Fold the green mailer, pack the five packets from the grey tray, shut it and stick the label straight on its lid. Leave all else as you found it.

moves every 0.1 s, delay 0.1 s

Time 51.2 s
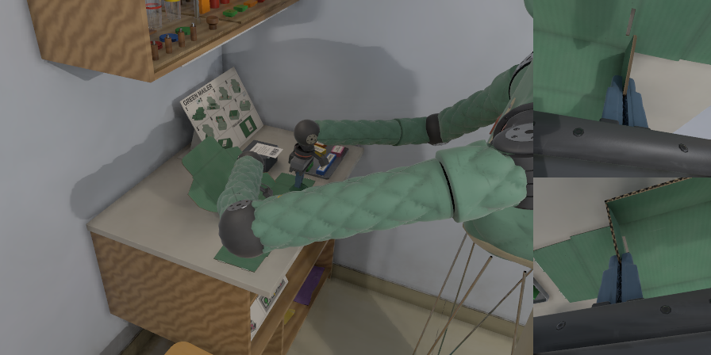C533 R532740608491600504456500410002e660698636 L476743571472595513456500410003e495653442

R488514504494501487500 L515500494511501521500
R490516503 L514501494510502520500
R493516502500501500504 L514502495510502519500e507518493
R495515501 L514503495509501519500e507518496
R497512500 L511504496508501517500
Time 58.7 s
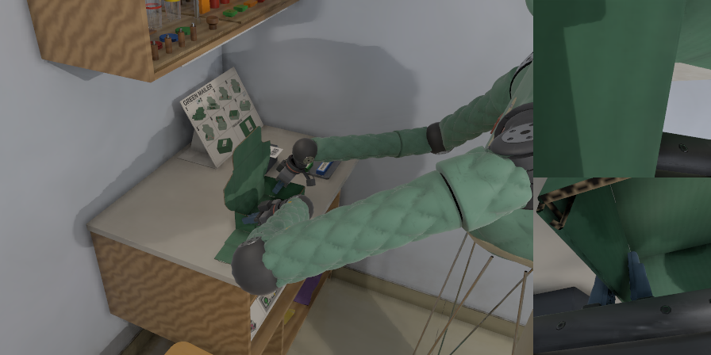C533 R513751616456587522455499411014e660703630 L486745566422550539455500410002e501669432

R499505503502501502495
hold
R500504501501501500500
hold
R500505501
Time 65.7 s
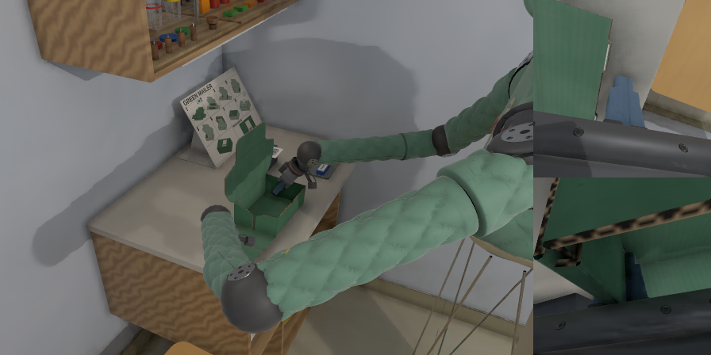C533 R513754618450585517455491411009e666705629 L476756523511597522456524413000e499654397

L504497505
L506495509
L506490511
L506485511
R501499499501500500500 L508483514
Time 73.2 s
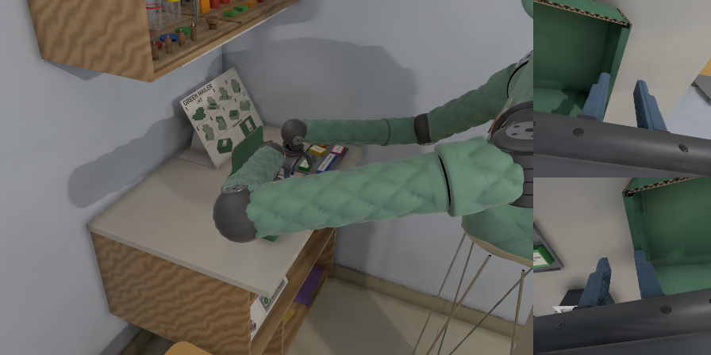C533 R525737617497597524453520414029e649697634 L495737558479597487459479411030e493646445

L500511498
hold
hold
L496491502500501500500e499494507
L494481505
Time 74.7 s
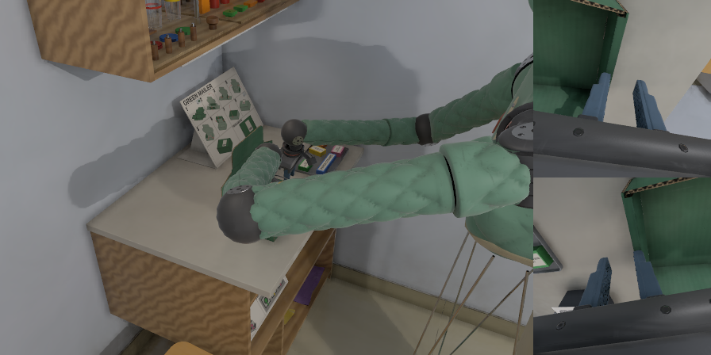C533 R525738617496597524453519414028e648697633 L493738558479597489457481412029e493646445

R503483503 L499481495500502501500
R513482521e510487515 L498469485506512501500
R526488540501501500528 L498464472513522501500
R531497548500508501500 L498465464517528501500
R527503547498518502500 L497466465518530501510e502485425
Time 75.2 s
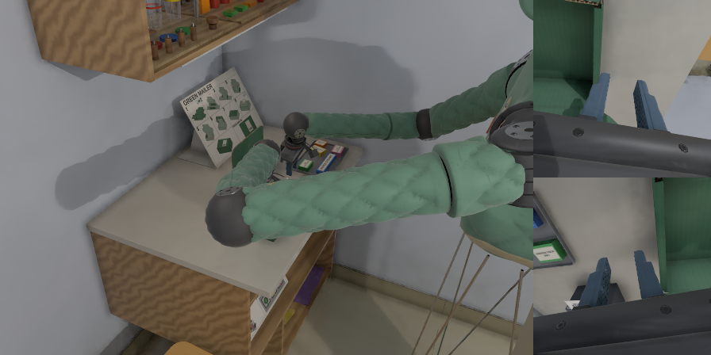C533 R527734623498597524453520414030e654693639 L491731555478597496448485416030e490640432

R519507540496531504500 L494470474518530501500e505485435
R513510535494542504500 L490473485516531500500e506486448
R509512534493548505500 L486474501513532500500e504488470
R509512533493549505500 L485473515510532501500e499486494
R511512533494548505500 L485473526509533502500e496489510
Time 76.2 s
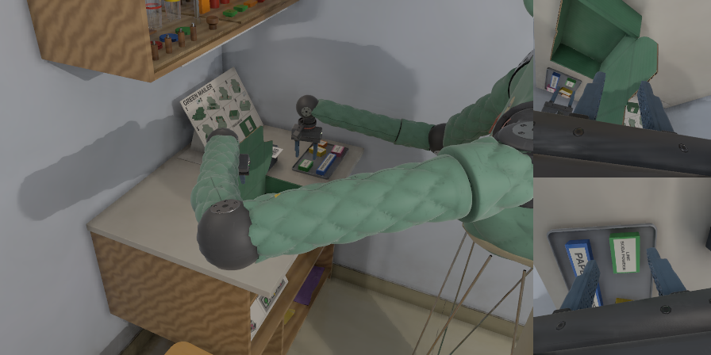C533 R544743662502600501405502530058e665705629 L480701557510586550401504512040e490627408

R500498499501501500500 L491483520505521501500
hold
hold
hold
hold
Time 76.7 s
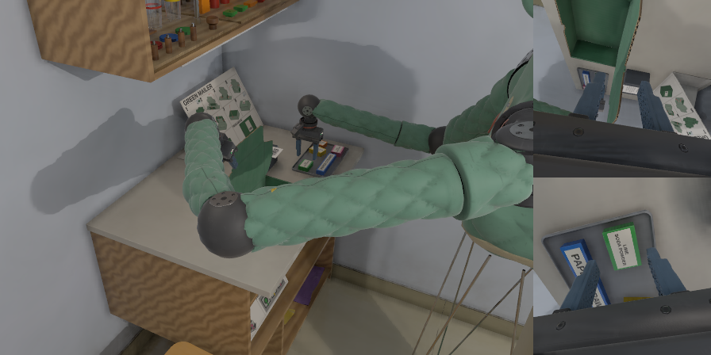C533 R545745665501600500411501546058e665706628 L475693568527582551411500546040e489630417

hold
R499499499 L499500499
R498499499 L499500498
hold
hold
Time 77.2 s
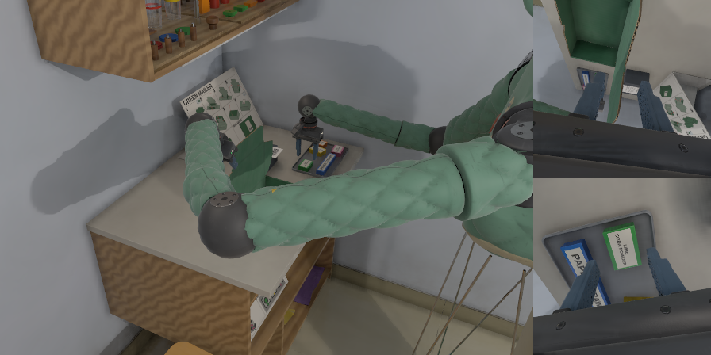C533 R545745665501600500411501546058e665706628 L474693568527582551411500546040e489631417

hold
R501509499 L507500511e499503518
R501519500 L513501524e498503530
R501525500e493503496 L518502532e498505537
R501521501e493502497 L515502529e500506533
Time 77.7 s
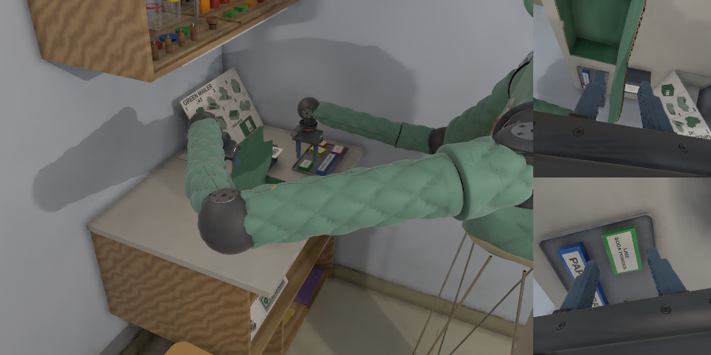C533 R545749665501600500411501546058e665707627 L477693572527582551411500547040e489630421

R501512499e493501497 L511501518
R501503498e492500498
L501497497
R501497498500500501478 L500497497501500500460
R500498499
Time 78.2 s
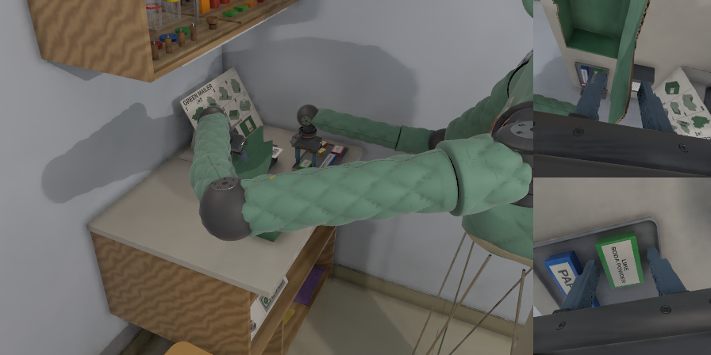C533 R544755666501600500411501545058e665708626 L481695581527582551411500546040e489631428

hold
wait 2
R501499499
R501499499500500500492
hold
hold
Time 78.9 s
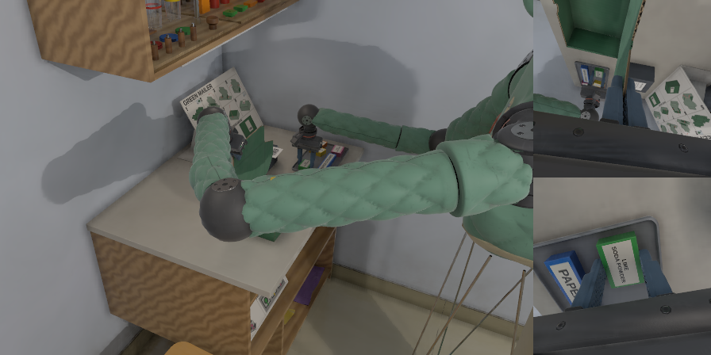C533 R544755666500600500411500545041e665708626 L481694581527582551411500546002e489631428

hold
R501473499
R500449498
R498439493501500500500
R496449483501500501500
R490467466502501504500e491503495
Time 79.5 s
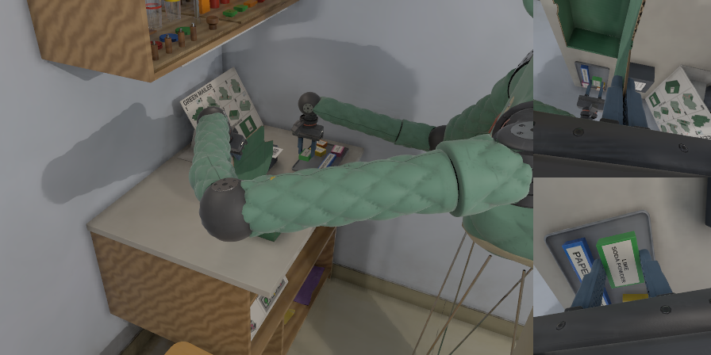C533 R544742665500600500411500546041e665706629 L481694581527582551411500546002e489631428

R485486448503501507500e494513485
R482497437504500509500
R480498438505500509500
R479499439503500506500
R476499439502500504500e474514475
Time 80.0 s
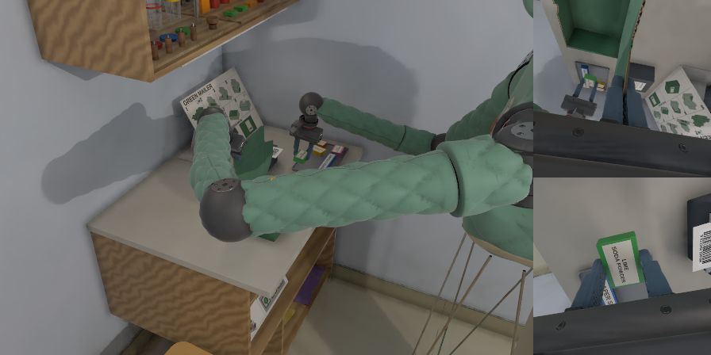C533 R537731641488599506412486546041e664712622 L481694581527582551411500546002e489631428

R474499441e468510476
R472498442e464508475
R471498442e461508473
R472499443e461507473
R472499441e461506471
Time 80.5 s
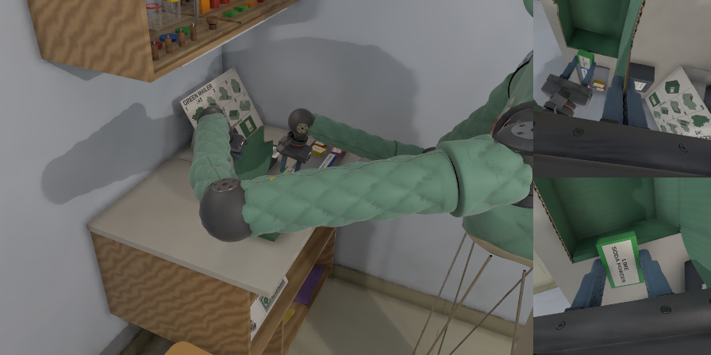C533 R522731611485598508413483546041e651718609 L481694581527582551411500546002e489631428

R472500443499500500500e462504470
R476509452498500498500e466503472
R483523465497500495500e473502476
R491541479495500491500e480502480
R498551494494500489500e485501485
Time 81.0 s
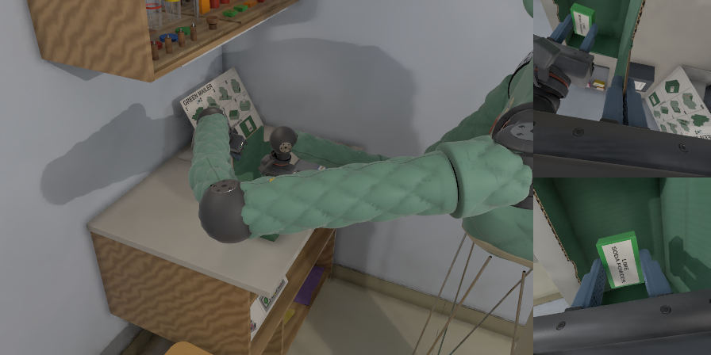C533 R509736585488599506412487546041e635721595 L481694580527581552411500546002e489631428

R502543500496500492500e491501491
R502527501498500497500
R502512500
hold
R501499500500500500500
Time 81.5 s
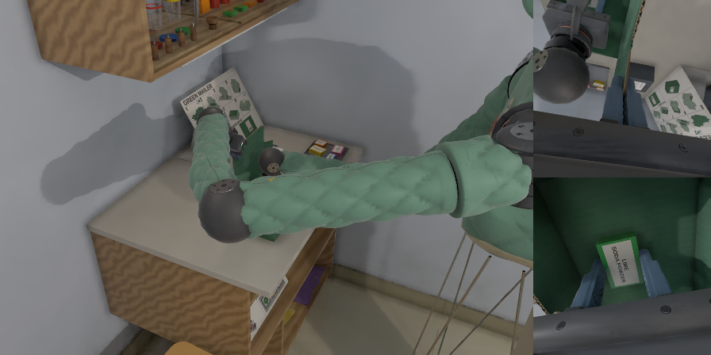C533 R508755583500600500411500546041e633723590 L481694580527582551411500546002e489631428

R501499500
R501499500500500500512
hold
hold
hold
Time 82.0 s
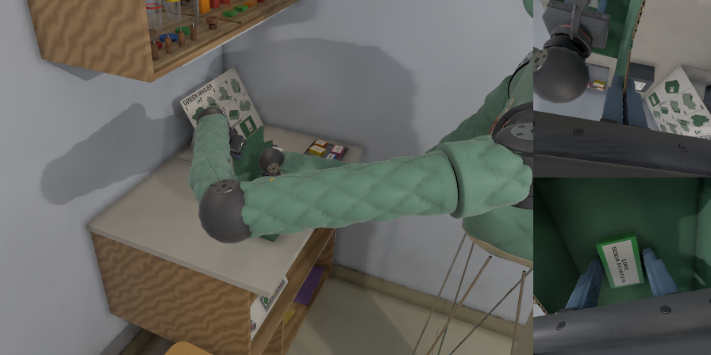C533 R508755583500600500411500546049e633723590 L481694580527581551411500546002e489631428

R501494500
R501471500503500505500
R502447502505500510500
R507442510506500511500e506494517
R514454521505500509500e511493522
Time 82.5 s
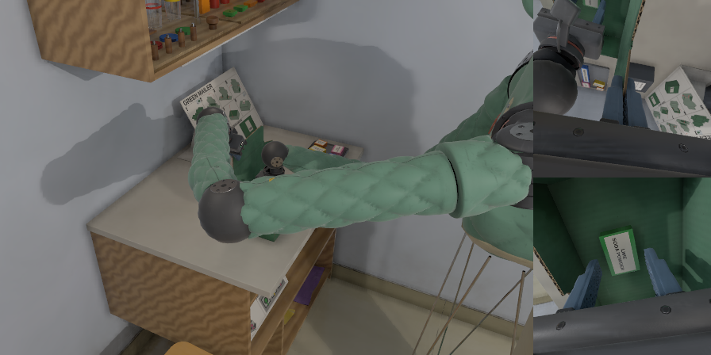C533 R508744583493600503412492546053e634722592 L481694580527582551411500546002e489631428

R524473538e521494527
R532490551e529495528
R537499559e534494530
R537499560500500500505e535492529
R537501559e534490527
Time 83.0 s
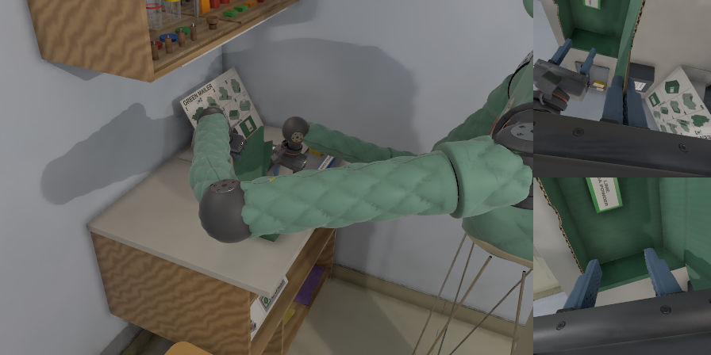C533 R519732600485599508413483546053e648720605 L481694580527582551411500546002e489631428

R538502559499499499500e533489527
R537505556499499497500e530488525
R538507557499499497500e528487524
R537508557499498497500e527485523
R537509556498498496500e525485521
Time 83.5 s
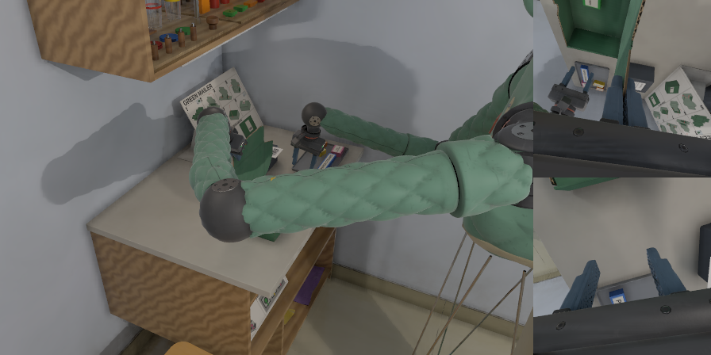C533 R540734633487599506412486545058e668714619 L481694580527582551411500546002e489631428

R536507556498498496500e521484520
R538507557499498496500e521483520
R538507557499498497500e520483519
R537507556499499497500e516483518
R537508556499499497500
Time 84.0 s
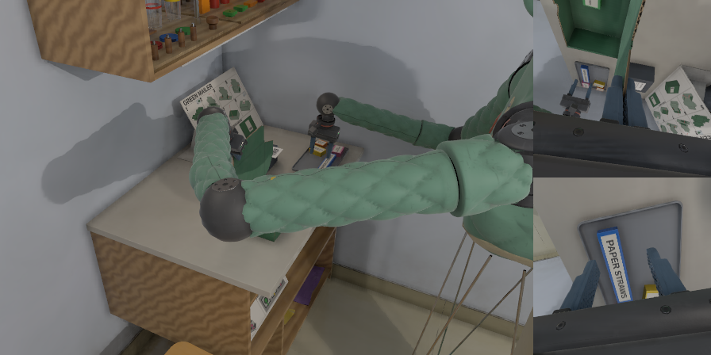C533 R559739662493600503409493541058e684706629 L481694581527582551411500546002e489631428

R537508555499498496500
R537507556499498496500
R535506553499498497500
R523503532
R509500510500500499500
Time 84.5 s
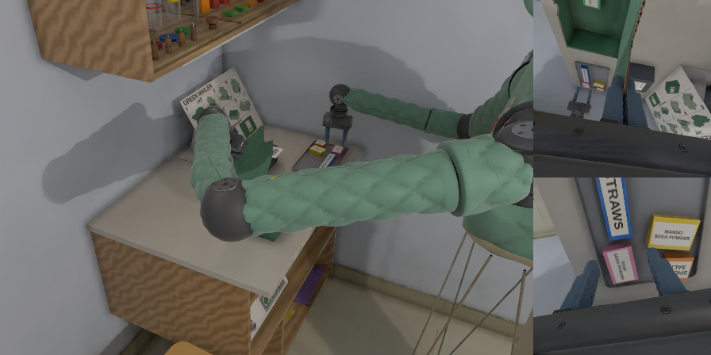C533 R578744692499600500408499539058e693697637 L481694581527582551411500546002e489631428

hold
hold
hold
hold
hold
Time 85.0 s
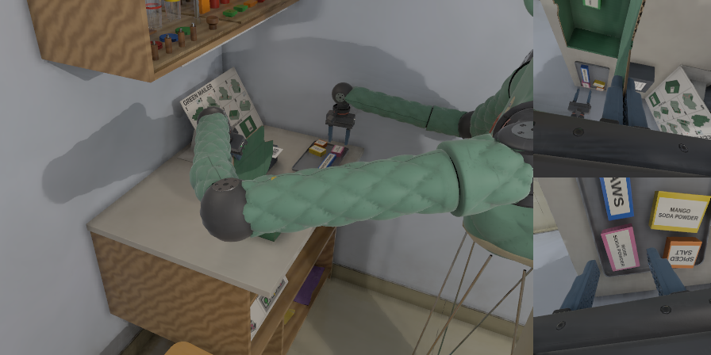C533 R580745695500600500408500539058e694696638 L481694581527582551411500546002e489631428

R500497498
R500497498
hold
hold
R502509499
R503520499
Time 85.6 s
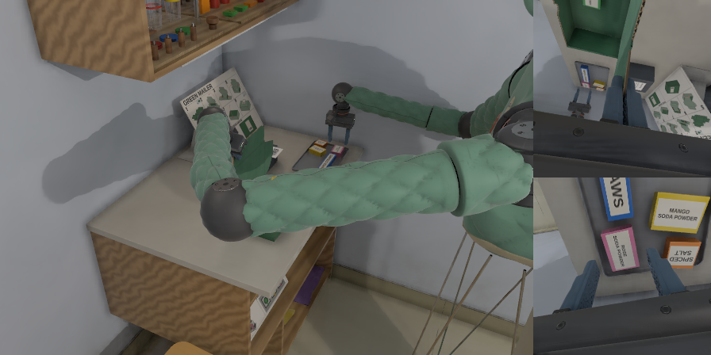C533 R580745695500600500408500539058e694696638 L481694581527582551411500546002e489631428

R503525498
R501520499
R500512498
hold
hold
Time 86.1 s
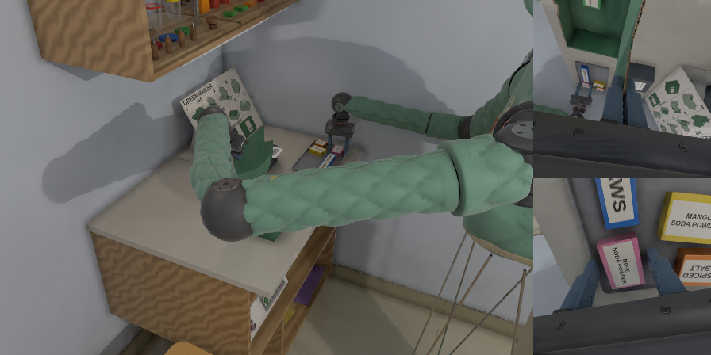C533 R580755694500600499408501539058e693699636 L481694581527582551411500546002e489631428

R501497499500500500478
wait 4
R501498499500500500492
hold
hold
R498476495e494494506
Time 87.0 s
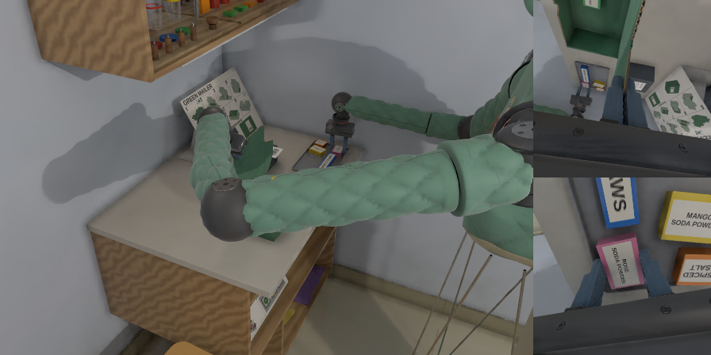C533 R580755694500600499408501539041e693699636 L481694581527582551411500546002e489631428

R494456489501500501500
R484457474501501502500
R474474457501502503500
R467485447502502504500
R465487444502502504500
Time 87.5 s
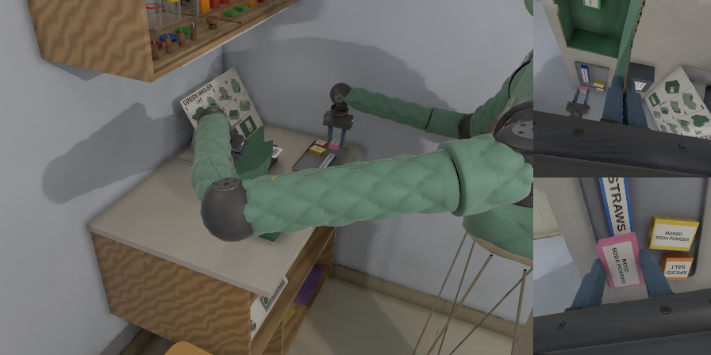C533 R576742688499600500408499539041e693699636 L481694581527582551411500546002e489631428

R465489444501502504500
R466489446501502504500e472515485
R466489445502502504500
R466488444502502504500
R466488444502502504500
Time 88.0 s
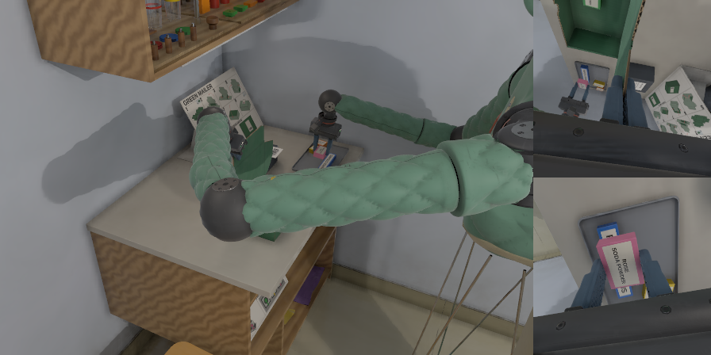C533 R556736657491599504410490543041e682707628 L481694581527582551411500546002e489631428

R465489444502502504500
R466491446501502503500e463513481
R466493445500501503500e461511480
R465495446e458510478
R465497445e456509476
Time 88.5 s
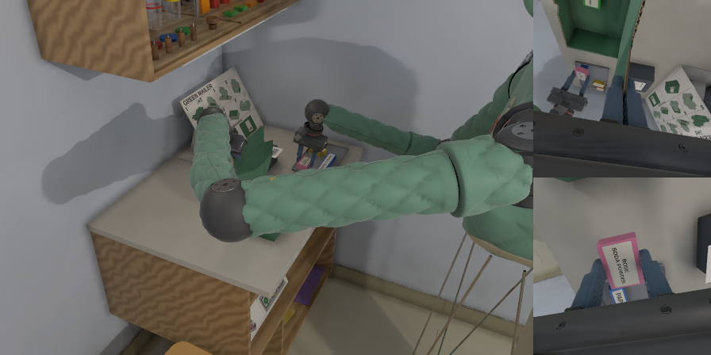C533 R538732630485599507413484546041e667715618 L481694581527582551411500546002e489631428

R464498446e454508475
R465500447e455506473
R470510454499500498500e460505474
R478523465498500495500e467503477
R488541480496500491500e475503482
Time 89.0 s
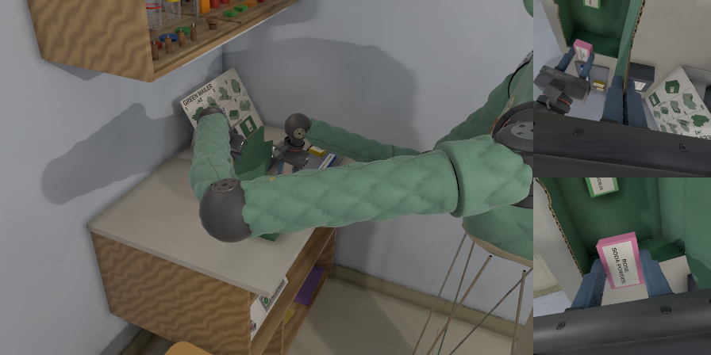C533 R521732605485599507413484546041e647719605 L481694581527582551411500546002e489631428

R496551493494500489500e482502486
R502543500495500492500
R502527501
R502512500499500499500
R501503500500500500500
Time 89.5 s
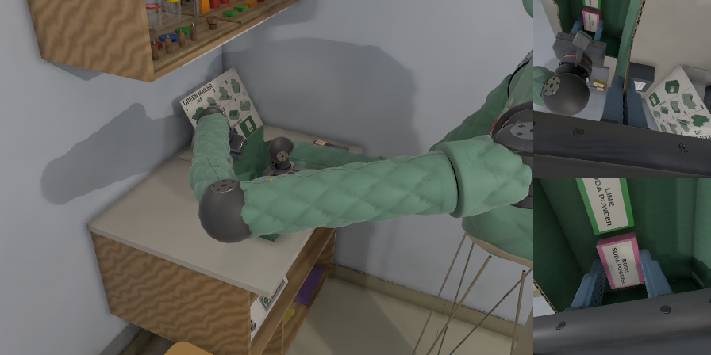C533 R516753598500600500411500546041e642721599 L481694580527581551411500546002e489631428

hold
R501498500
R501499500500500500512
R501499500
hold
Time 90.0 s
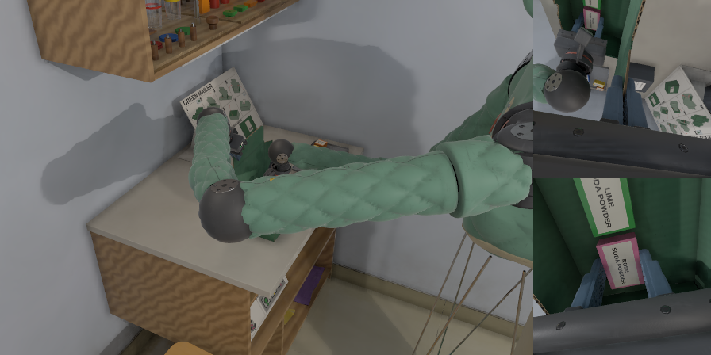C533 R516755598500600500411500546041e641721599 L481694580527582551411500546002e489631428

hold
R501494500
R501473500503500505500
R501451501505500510500
R504444506506500511500e505493514
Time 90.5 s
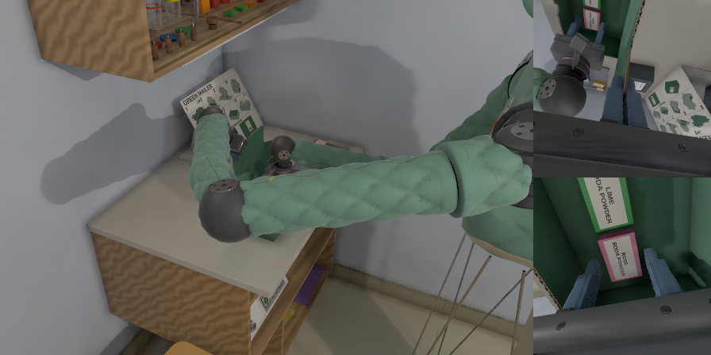C533 R516751598498600501411498546053e642721599 L481694580527582551411500546002e489631428

R509452513505500509500e506492518
R517470531503500506500e514491522
R524488546e522492523
R529499555e526491525
R530501557500500500505e526490524
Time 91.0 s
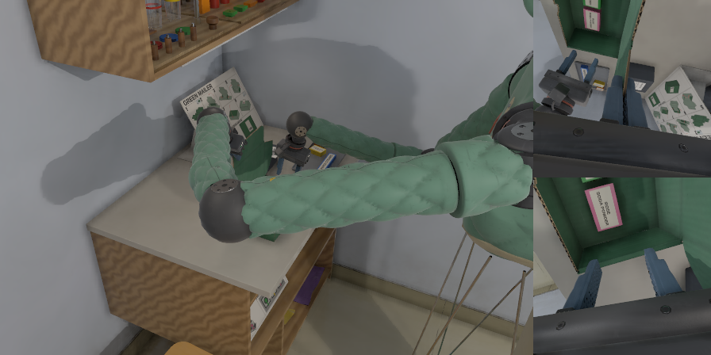C533 R524732613484598508413482545053e651718609 L481694580527582551411500546002e489631428

R530502557500501499500e525489523
R528502556e521487522
R527505556499502498500e517488520
R524505556498502497500e511487518
R523506558498503497500e508486518
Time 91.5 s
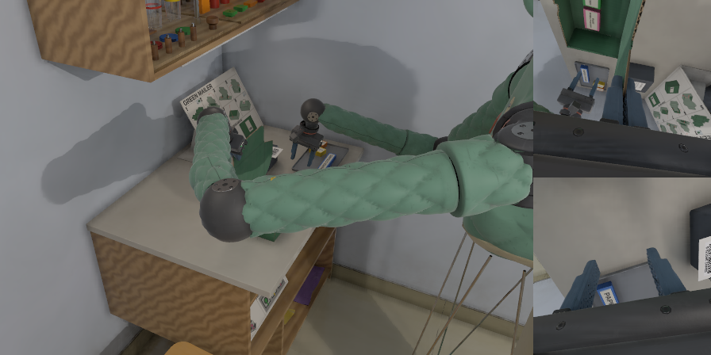C533 R538735642487599507413485547058e666713620 L481694580527582551411500546002e489631428

R522506557498503497500
R523508558498504497500
R523507557499503497500
R523507557499503496500
R523507558499503496500e495482517
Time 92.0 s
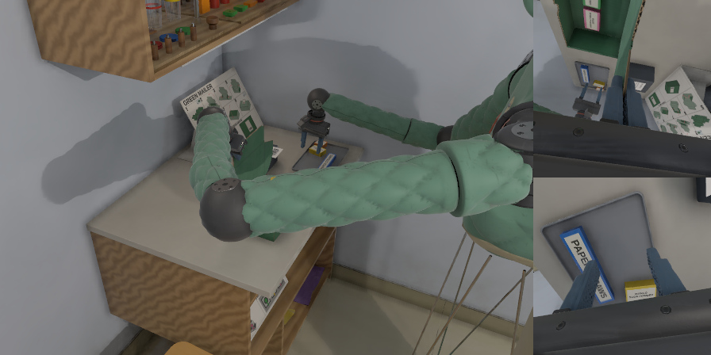C533 R550739672493600504415492552058e672706629 L481694581527582551411500546002e489631428

R523507556498503497500e493482517
R523506556499503497500e490482516
R523506556499503497500e486483515
R521505553499503497500e483483514
R514503533499502498500
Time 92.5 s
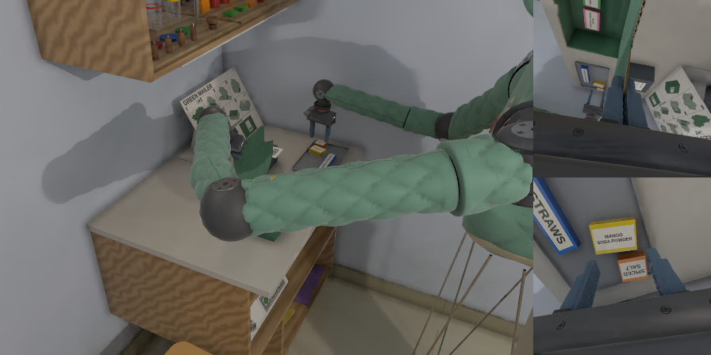C533 R562744702499600500418499557058e673697637 L481694581527582551411500546002e489631428

R505500511500501499500
R501498499
hold
hold
hold
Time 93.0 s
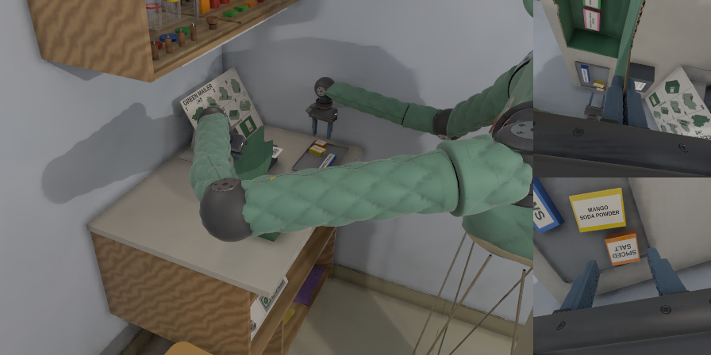C533 R564744708500600499419500558058e671695640 L481694581527582551411500546002e489631428

R501509499500501500500
R501520499500502500500
R501525499
R500520499
R500511498
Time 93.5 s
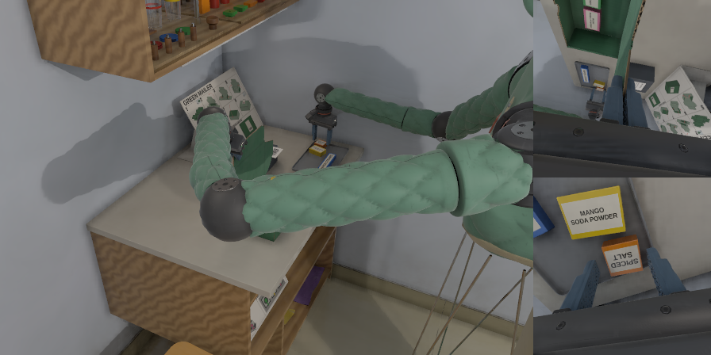C533 R564753709500600499420501560058e670697638 L481694581527582551411500546002e489631428

hold
hold
R501497499500500500478
hold
hold
hold
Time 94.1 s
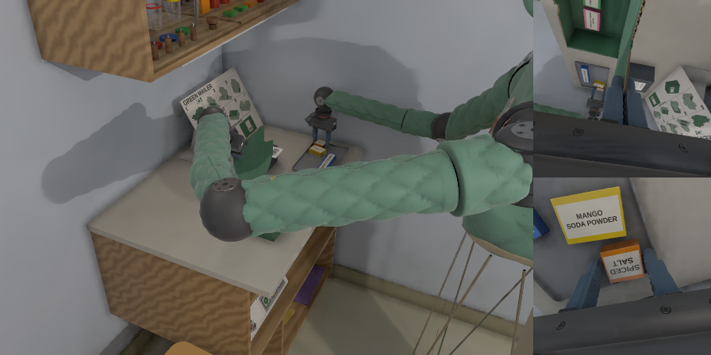C533 R564755708500600499420501560050e670697637 L481694581527582551411500546002e489631428

hold
R500498499501500500492
hold
hold
hold
R499476494
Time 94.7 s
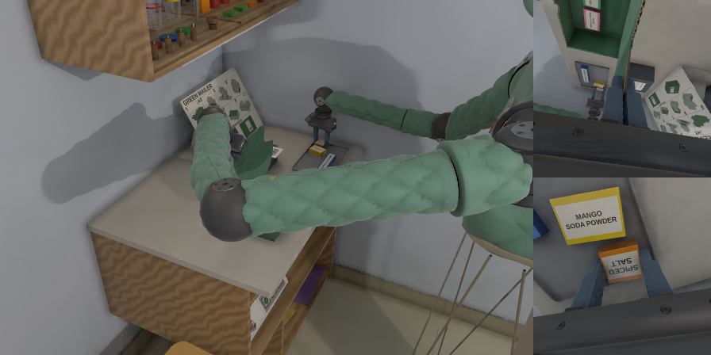C533 R564755709500600500420500560041e670697637 L481694581527582551411500546002e489631428

R496456487500500501500
R489456470501498502500e499498501
R483474451501497503500e498508493
R479486440502497503500e495515486
R477489438502497503500e492516484
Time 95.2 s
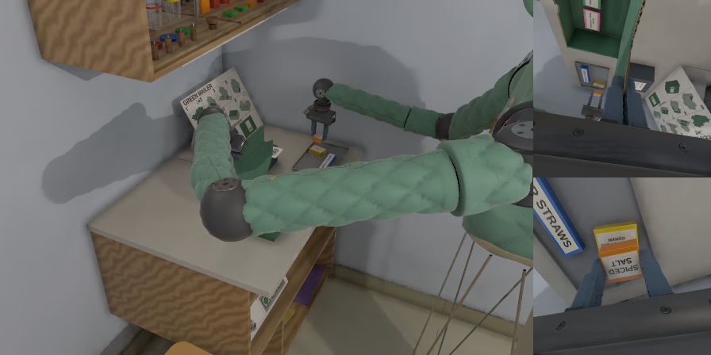C533 R559740695497600502418497557041e673698637 L481694581527582551411500546002e489631428

R476489436502496504500
R477489437502496504500
R477489438501496504500
R477489438501496503500
R477489437502496503500e481513483
